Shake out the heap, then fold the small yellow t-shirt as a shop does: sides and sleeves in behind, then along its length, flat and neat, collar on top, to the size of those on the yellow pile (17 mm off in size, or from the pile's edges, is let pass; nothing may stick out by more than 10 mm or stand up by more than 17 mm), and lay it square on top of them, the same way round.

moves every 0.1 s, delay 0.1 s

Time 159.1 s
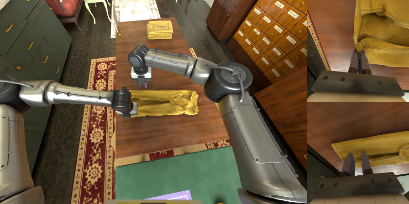C564 R483623336500600492600500501020e554569299 L466640301500600508600500501004e390565287 E500564

R483505499
R474508498
R470509498
R468510498
R469510498
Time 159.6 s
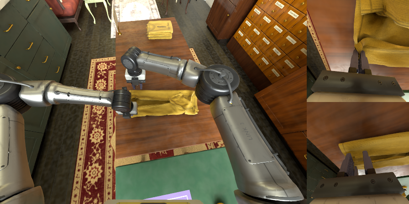C564 R472626335500600492600500501037e541572298 L466640301500600508600500501004e390565287 E500564

R473508498
R479507498
R488504499
hold
hold
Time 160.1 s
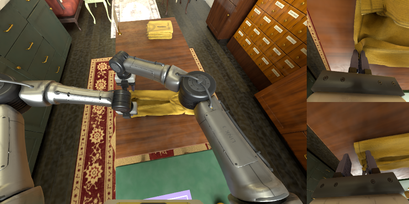C564 R462629334500600492600500501040e531575296 L466640301500600508600500501004e391565287 E500564

hold
R500504500
R500508500
R500514500e496504500
R500518501
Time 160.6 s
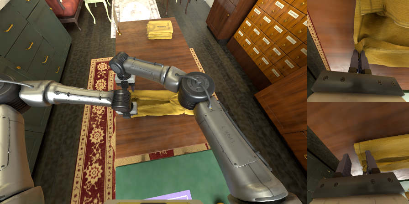C564 R462631334500600492600500501040e531576296 L466640301500600508600500501004e390565287 E500564

R499520501
R499520500
R500516500
R501512500
R501506500
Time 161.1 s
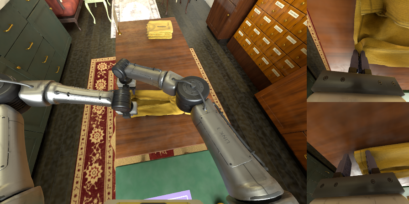C564 R462640335500600492600500501040e530580295 L466640301500600508600500501004e390565287 E500564

R500502500
hold
hold
R502501500500500500460
R504502500
R506502500
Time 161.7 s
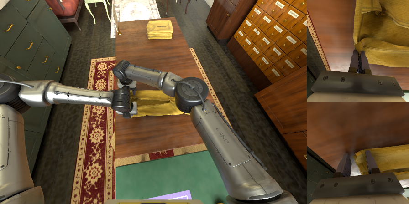C564 R462641335500600492600500501040e530580295 L466640301500600508600500501004e390565287 E500564

R506501500
R504501500
R503501500
hold
R502502500
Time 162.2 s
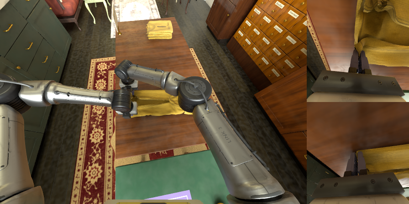C564 R464641335500600492600500502003e533580296 L466640301500600508600500501004e390565287 E500564

hold
hold
hold
R501498500 L500497500
R502494500 L500493500
R502489500 L501488500
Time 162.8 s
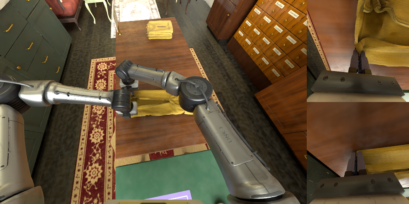C564 R465641335500600492600500502003e533580296 L466640301500600508600500501004e390564287 E500564

R502484500 L502485500500500501500
R503481500500500501500 L504482501
R505479500 L505480500500500501500
R508476500500500501500e512484504 L507478500500500501500
R510473500500500501500e515482504 L510475500500500502500e509481503
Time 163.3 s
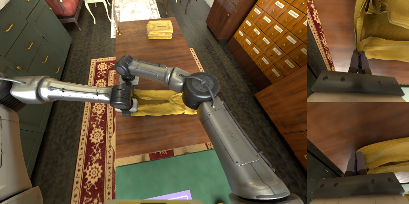C564 R467632335499600493600501501003e538574297 L467630301499600508600501501004e391559287 E500564

R515471500e520482504 L514473501e515480505
R519471501499500502500 L519471502500500502500
R523472501 L522474501
R526474500 L525476500500500501500
R527476500500500501500e529483501 L526478501500500501500
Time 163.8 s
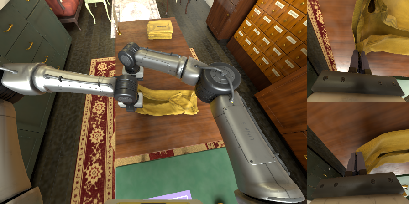C564 R476617335496600492600504502003e550566299 L476617301496600508600504501004e401550290 E500564

R527481500 L526481501500500501500
R518488501500500501500 L517488501
R507495500 L507495500
hold
hold
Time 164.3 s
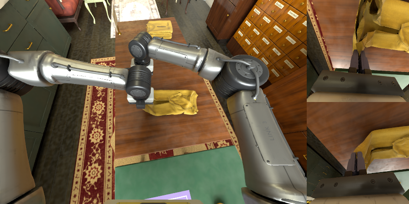C564 R485610335495600492600505502003e558562299 L485610301495600508600505501004e407546292 E500564

hold
hold
R501501501
L500501500
hold
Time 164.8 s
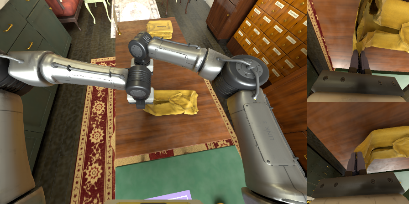C564 R485610335495600492600505502003e558562299 L485610301495600508600505501004e407546292 E500564

hold
hold
hold
hold
R513493500500500501500 L512493501500500501500
R527487501 L525487501
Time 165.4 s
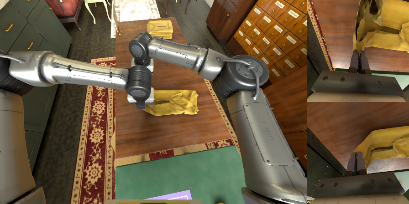C564 R485610335495600492600505502003e560562299 L485610301495600508600505501004e409546292 E500564

R537485502500500501500 L535486501500500502500e535488507
R536488501499500501500 L535489501e536489506
R534490500 L533491501
R534492500500500501500 L532492501500500501500
R535495501500500502500 L534495501
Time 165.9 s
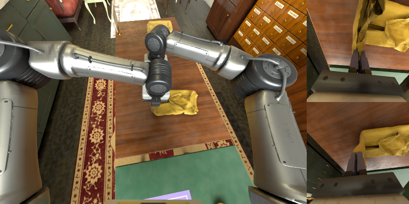C564 R502604335493599492600507502003e577560296 L501604302492599508600508501004e427542295 E500564

R537497501e532499491 L536497500500500501500
R537501501e531500490 L535500500500500501500
R536502500500500501500e531502489 L534502501501500502500
R535504500e529505489 L534504501
R536505501500500501500e528503488 L534506501500500501500
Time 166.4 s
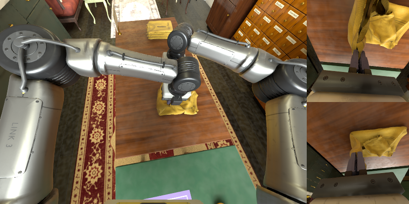C564 R521604335490599492600510502003e593561291 L519604302490599508599510501004e446543296 E500564

R535509501500500501500 L534508501500500501500
R534511501500500502500 L533511501
R533515500 L532514501500500501500
R533516500500500501500 L530515501500500501500
R531519500500500501500 L529518501500500502500e533512493
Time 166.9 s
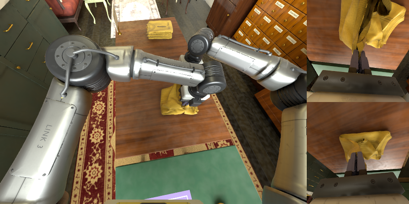C564 R538609336488599492599512502003e606565284 L536609303488599508599512501004e463549294 E500564

R529522501500500502500 L527520500e532514493
R526525501 L526523500e530517493
R524527501500500502500 L523526500501500501500e527517492
R519527500 L518526501501500502500
R515526500500501501500 L514525500
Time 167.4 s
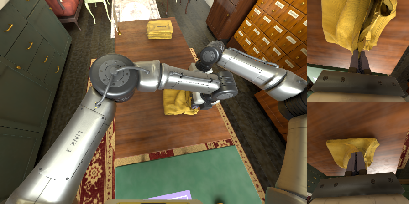C564 R552621336485599492599515502003e614572278 L549621303485599508599515502004e478557290 E500564

R510524500500501501500e504508497 L510523500500501501500
R507522500500500501500 L506521501
R505518500 L504518501500500501500
R503516501500500501500 L503515500e504521500
R502514501 L502513500500500501500e501522501
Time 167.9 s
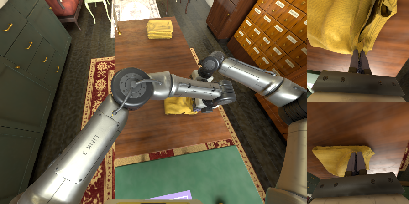C564 R557631336484598492599516502003e616575277 L554630303483598508599517501004e483566288 E500564

R501511500e500503499 L500510500e500517501
Re500505500 L500506500
R500502500
hold
L500499500
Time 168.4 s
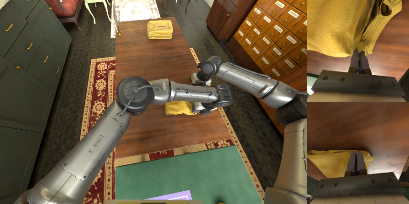C564 R557636336483598492599517501003e616577277 L554634303482598508598517501004e483571289 E500564

hold
hold
R499500499
L499500499
R499500499
hold
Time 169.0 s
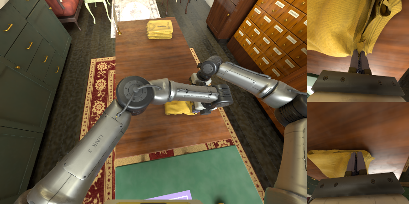C564 R557635336483598492599517501003e616577277 L554634303483598508598517501004e483571289 E500564

hold
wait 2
L501500500500500499500
R503500500500500494500 L503500500500500493500
R506500500501500487500 L504500500500500487500
R507499501501500483500 L504500501500500484500
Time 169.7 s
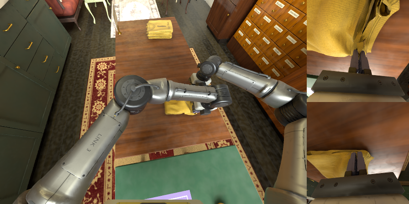C564 R558636335492599492600508501003e614576278 L555634303491599508600508501004e479571291 E500564

R506499501501500484500 L505500501500500484500
R505499500500500489500 L504499500500500489500
R503499500
L501500500
hold
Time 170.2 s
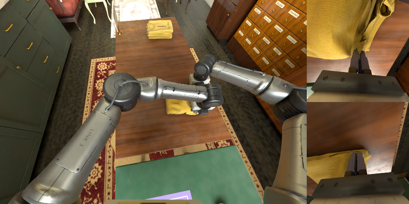C564 R560635336507599493600493501003e611573280 L556634303507599508600493501004e473573293 E500564

hold
R500500500500500500522 L500500500500500500521
R500500500
hold
hold
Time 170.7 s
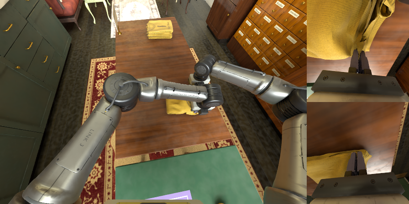C564 R560635336507599493600493502003e611573280 L556634303507599508600493501004e473573293 E500564

hold
hold
hold
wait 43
R501501500 L501500500
R503501500 L503500500
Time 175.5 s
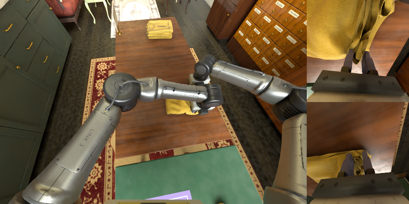C564 R560635336507599493600493502025e612573280 L556634303507599508600493501025e473573293 E500564

R505500500 L504500500
R506500500 L506500500e506496497
R506500500 L507500500e507497497
R507500500 L508500500
R508501499 L508501500
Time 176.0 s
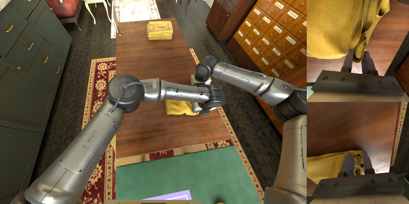C564 R563636336507599492600493502025e613574279 L559634303507599508600493501025e476572292 E500564

R509496500 L509496500
R509496501 L508496500
R505491501 L505491500
R501485500 L501485500
R499478500e501486500 L499478501
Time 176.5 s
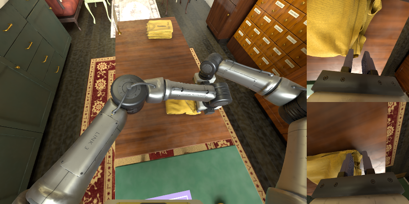C564 R566632336507599493600493501025e615572278 L562630303507599508600493501025e479571291 E500564

R499474500500501500500 L499474501
R500473501501503500500 L500472500500501500500
R501475501502506500500 L496473499500502501500
R502477503504511501500 L487474498499504501500
R503479506505515502500 L477475497499505501500
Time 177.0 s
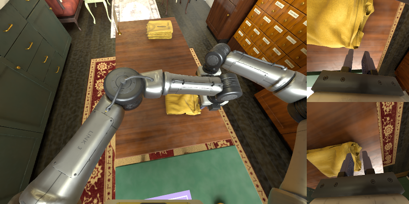C564 R566619336506600495600493493025e616566277 L560617302506599508600494498025e476564292 E500564

R504482508505516502500 L467477495499505501500e468483511
R505484510505516501500 L460478493499505501500e461480511
R507485511506516501500 L453480493499505502500
R507486512506516501500 L449482492498505502500
R507488511506516501500 L447485492498505502500
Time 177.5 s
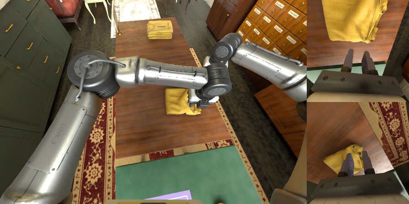C564 R569611341503600504593498464025e618563275 L539606299505600506599496489025e455555297 E500564

R506489510505516501500 L447487492499505501500
R506488509505516501500 L448488492499505501500
R505487508506516501500 L450489492498505502500e452490498
R504487508506515501500e501492498 L452491492498505502500
R503488507505514501500 L453491493499505502500
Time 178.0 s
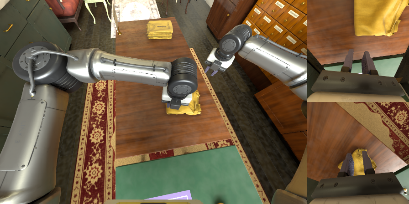C564 R572605346504599513580505440025e619561274 L513600295504600504598497480025e430551298 E500564

R503488506505514501500 L451492493499505501500
R503489506505513501500 L450492494499504501500
R503489506505513501500 L449493494498504501500
R503490506505514501500 L448493494498505502500
R503490505505514501500 L447494494499505502500
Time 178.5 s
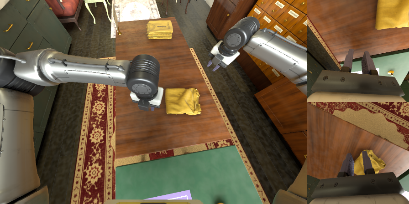C564 R574599349506598520562512423025e619559273 L488596292502600502596498472025e405551292 E500564

R502490504504513501500 L449495494499504501500
R502491504504512501500 L451497494499504501500
R501493504504511501500 L456498495499504501500e460501475
R501494503503510501500 L463499496499503502500
R501495502503508500500 L470499497499502501500
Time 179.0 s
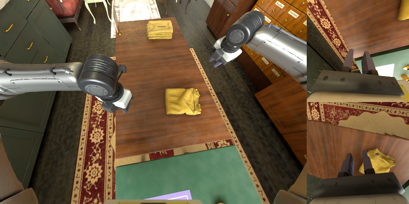C564 R575595351509596526545519413025e619557273 L464594290501600501594500465025e383552280 E500564

R501497502502506500500 L477500498499502501500
R501498501501503500500 L485500499
L493500499
hold
hold
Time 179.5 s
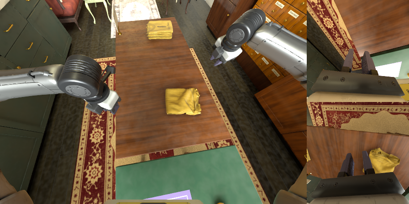C564 R575594352511596527540521411025e619557273 L457594289500600500593500464025e377553275 E500564

hold
R496500503502499499495
R493500507503497498500
R488499512505495496500
R485498516506493494500
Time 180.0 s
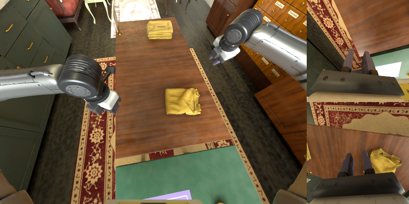C564 R573594354512594531544523413023e617557275 L457594289500600500593500464025e377553275 E500564

R480497521508491492500e482493513
R478497525510490491500
R475496527511489490500
R473496528511488490500
R473496528511488490500
